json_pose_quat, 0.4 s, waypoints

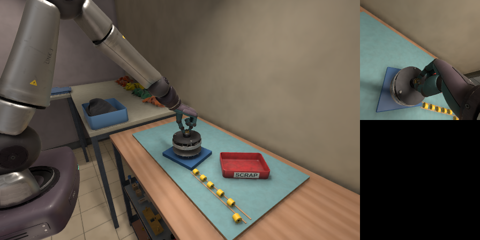R 568 181 143, 0 0 -100, 100 1 0, 4, tips 15 34 124, 16 61 125, 6 44 70, -10 40 61, -21 40 55. Base. Camera 273 -457 502, 35 84 -41, 92 -40 -3
{"arm": {"position": [0.568, 0.181, 0.143], "rotation": [0.001, 0.702, 0.712, -0.002], "gripper": 0.004, "thumb": [0.015, 0.034, 0.124], "index": [0.016, 0.061, 0.125], "middle": [0.006, 0.044, 0.070], "ring": [-0.010, 0.040, 0.061], "little": [-0.021, 0.040, 0.055]}, "base": [0.000, 0.000, 0.000]}

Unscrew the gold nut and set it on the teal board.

{"arm": {"position": [0.567, 0.181, 0.140], "rotation": [-0.001, 0.494, 0.870, -0.002], "gripper": 0.000, "thumb": [0.017, 0.058, 0.115], "index": [0.019, 0.039, 0.116], "middle": [0.006, 0.044, 0.065], "ring": [-0.009, 0.041, 0.057], "little": [-0.021, 0.040, 0.052]}}
